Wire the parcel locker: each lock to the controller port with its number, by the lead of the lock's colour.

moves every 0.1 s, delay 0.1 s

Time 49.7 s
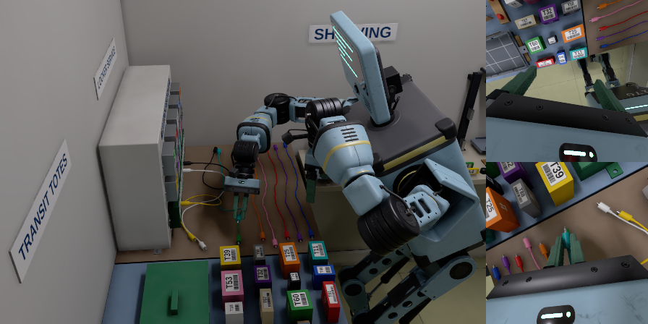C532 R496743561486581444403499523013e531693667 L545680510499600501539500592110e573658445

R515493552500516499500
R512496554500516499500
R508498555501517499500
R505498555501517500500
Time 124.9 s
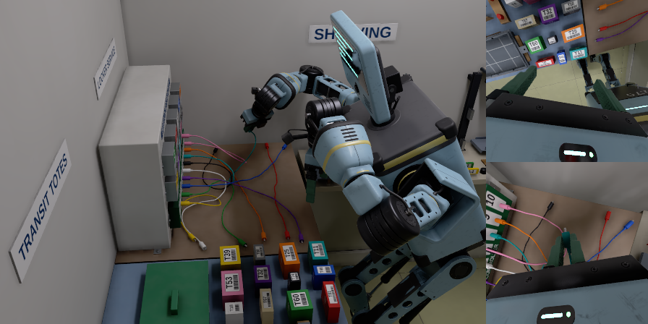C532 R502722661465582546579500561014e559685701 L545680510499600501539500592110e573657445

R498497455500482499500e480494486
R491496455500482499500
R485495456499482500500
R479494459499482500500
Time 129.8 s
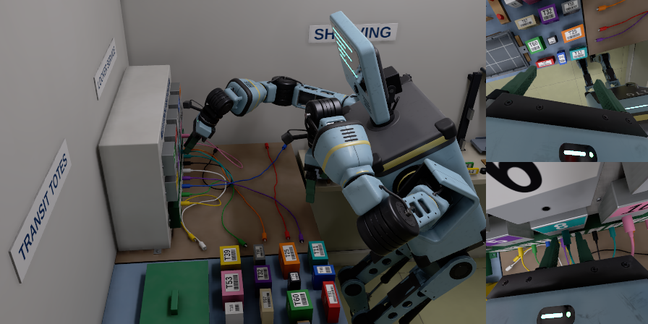C532 R447712617443582497495500600032e533681672 L545680510499600501539500592110e573658445

R520485522500516500500
R519492528500519500500
R519499531500519499500
R518501532500519499500
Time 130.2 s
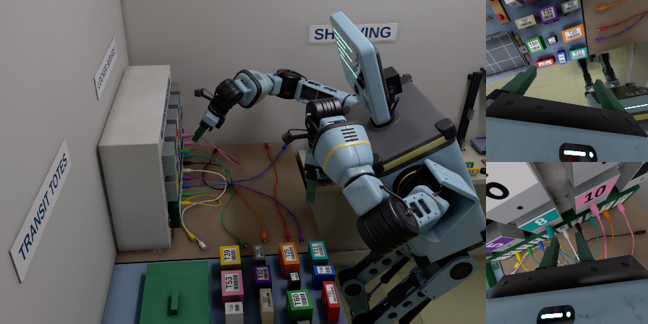C532 R456708629444582512521500598032e537678678 L545680510499600501539500592110e573658445

R517502532500519500500
R515504534500519500500
R512506535501519499500e509499512
R508507535501518499500e507499508
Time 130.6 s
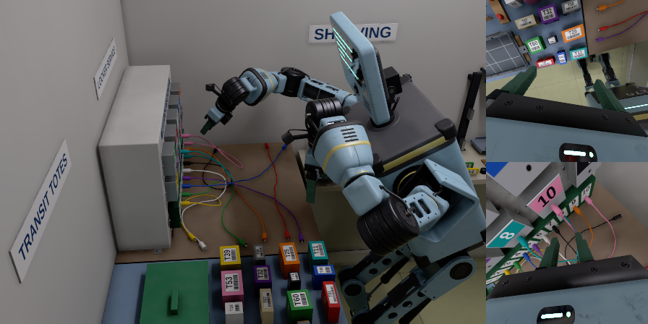C532 R463710644450582528549500587032e541679684 L545680510499600501539500592110e573658445

R505507535500518500500e506500508
R502508535500519500500e504502505
R499509535500519500500
R497513533500519499500
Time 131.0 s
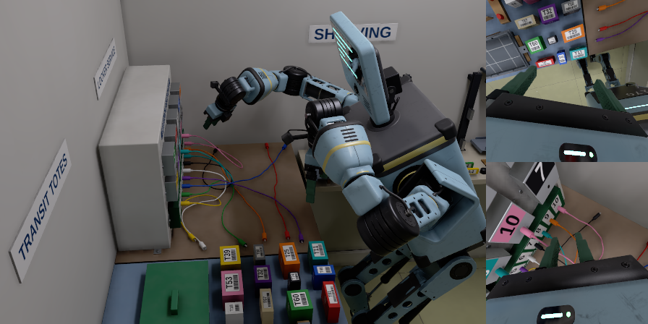C532 R463713659460582541571500570032e543680687 L545680510499600501539500592110e573658445

R497517531500519499500
R498521526500519500500
R499525522500518500500
R500530516500518500500
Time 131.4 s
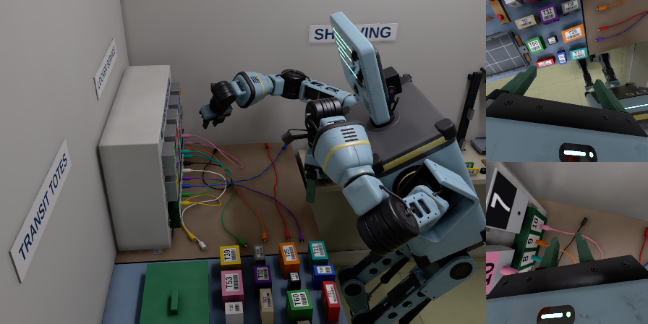C532 R462722671474582550588500547032e542684685 L545680510499600501539500592110e573658445

R501532512501519500500
R502533508501519500500e491511488
R503534507500519500500
R503532509500518500500
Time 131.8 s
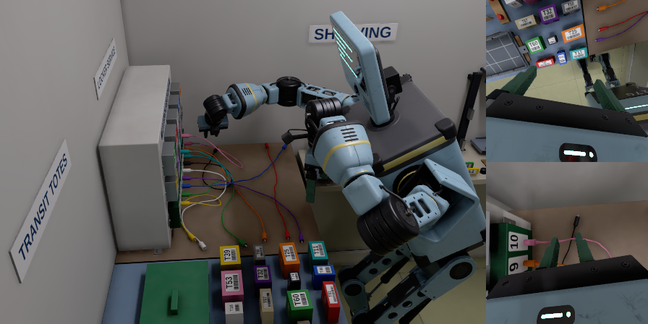C532 R463736676489582556598500519032e538689680 L545680510499600501539500592110e573657445

R504531512500518500500
R503525516500513500500
R503518517500507500500
R502509511500503500500
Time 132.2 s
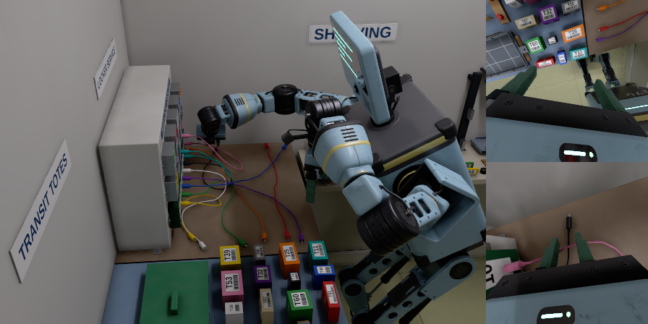C532 R465748682501582558600499499032e536695677 L545680510499600501539500592110e573658445

hold
R500500500
hold
hold
hold
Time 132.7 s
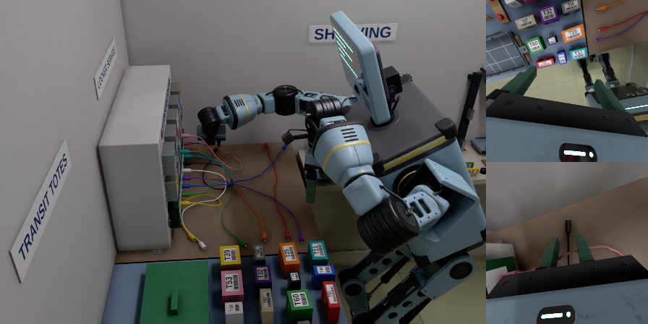C532 R465748683501582558600499499032e536696678 L545680510499600501539500592110e573658445

R500510510496506501500
R500519519493512501500
R501523518493514501500
R502523512494512501500
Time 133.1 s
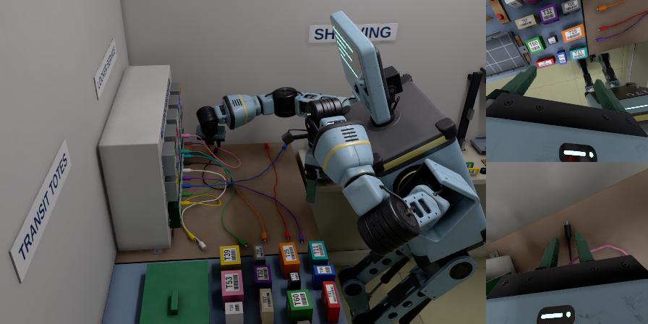C532 R465755689508586550599500484032e536699676 L545680510499600501539500592110e573658445

R502518507
R501513504
R500506502
R500502501500500500500
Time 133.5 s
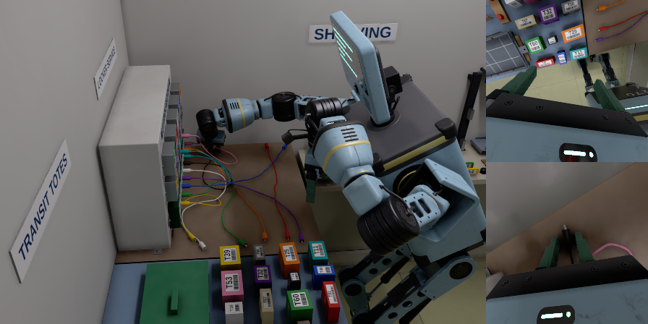C532 R465761691510588547598500479031e535701675 L545680510499600501539500592110e573658445

R500502501500501500468
hold
hold
hold
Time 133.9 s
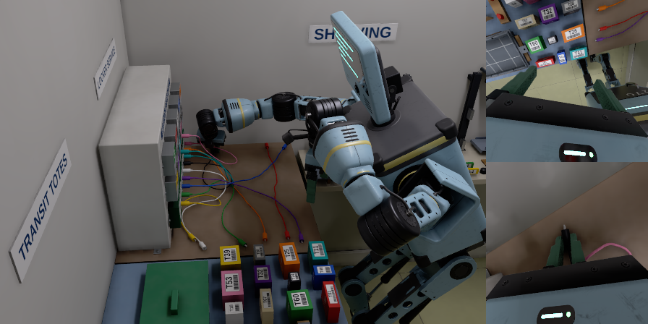C532 R466761691511588547598500478014e535701675 L545680510499600501539500592110e573658445

hold
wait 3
R499491502500496500500e503492507
R499480502500491500500
R500476500500487500500
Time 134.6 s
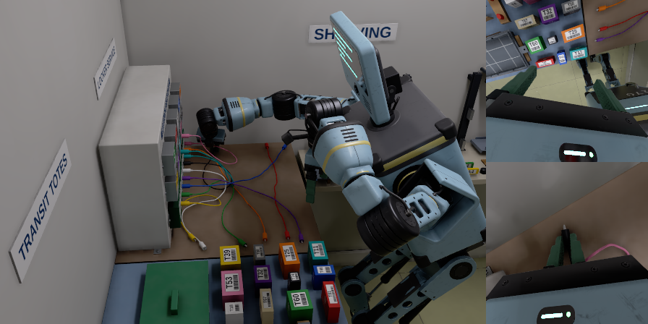C532 R465757692507588548599500485014e537698678 L545680510499600501539500592110e573658445

R500479499500484500500
R500481499500482500500
R500481499500482500500
R500481498500482501500
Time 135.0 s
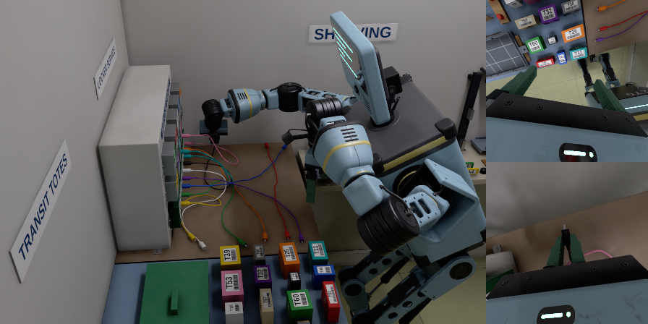C532 R465748691495588548599500511014e542695686 L545680510499600501539500592110e573658445

R500481497500482501500
R501481497500482500500e513489514
R501481496500482500500
R501482495500481500500
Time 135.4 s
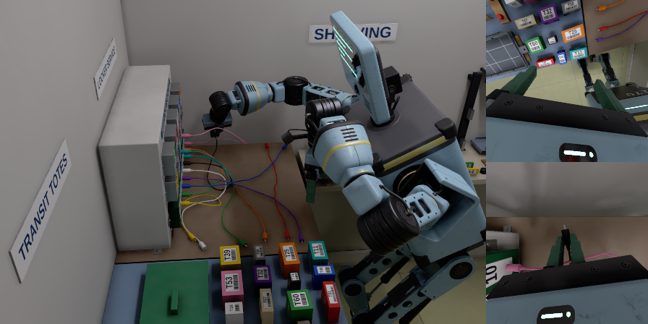C532 R466739689481587545592500538014e548690692 L545680510499600501539500592110e573657445

R501482495500481500500
R500481495500482500500
R500482494500482500500
R500482493500482500500
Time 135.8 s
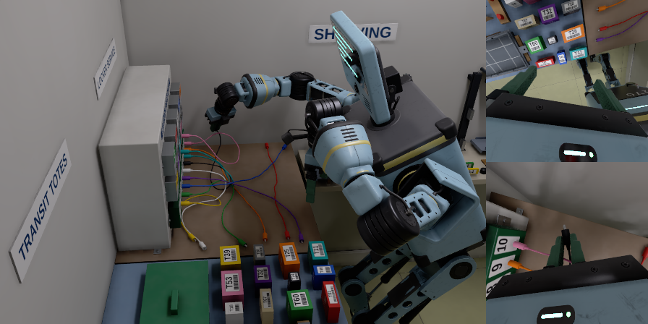C532 R466731687469587538578500563014e553688697 L545680510499600501539500592110e573658445

R500482493500482500500
R500482493500482500500
R499482492500482500500
R498482491500482500500
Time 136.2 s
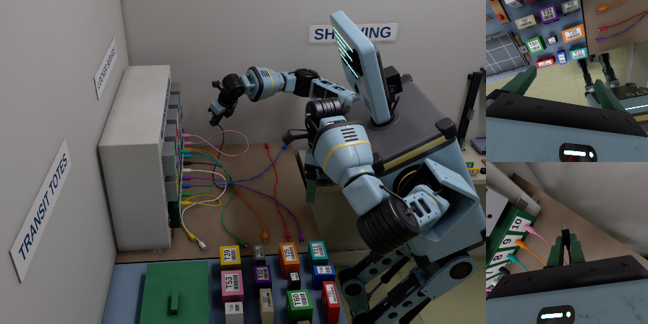C532 R466723684460587528557500582014e557686700 L545680510499600501539500592110e573657445

R498483491500482500500e506493504
R497483490499482500500
R495484490499482500500
R491486489500481500500
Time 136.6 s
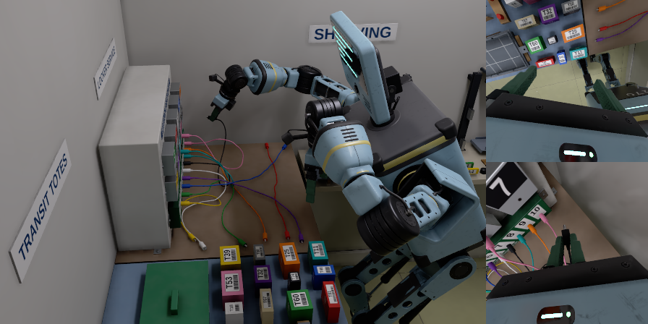C532 R464716679454588515533501595014e559684701 L545680510499600501539500592110e573658445

R488490489501482500500
R485496491500482501500
R484504494500482501500
R481509496500483501500
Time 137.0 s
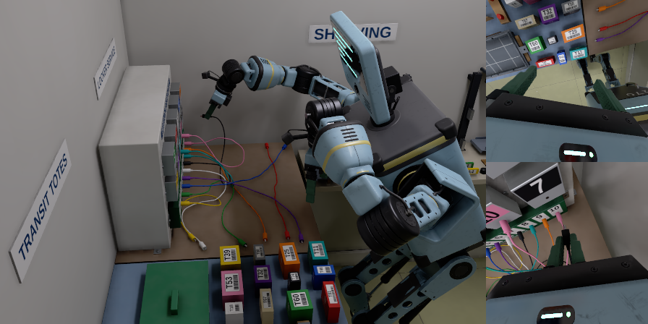C532 R458714675452587502505500600014e556684699 L545680510499600501539500592110e573658445

R478509496500486500500
R477507497500492500500
R478505497e483498485
R487503499e490497491
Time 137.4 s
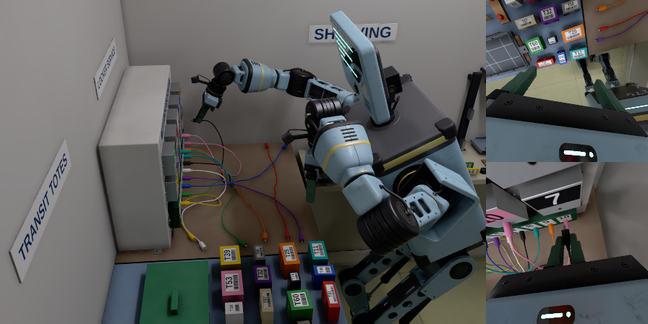C532 R449718674452588495491501600014e549685693 L545680510499600501539500592110e573657445

R496500500
hold
hold
hold
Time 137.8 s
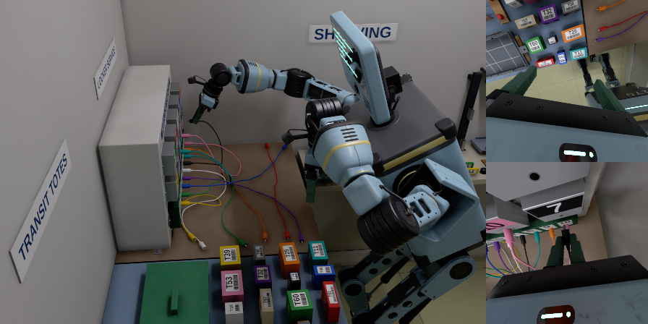C532 R448718674451587496492500600014e548684692 L545680510499600501539500592110e573658445

R496500499
R492500499
R490501498
R491501499
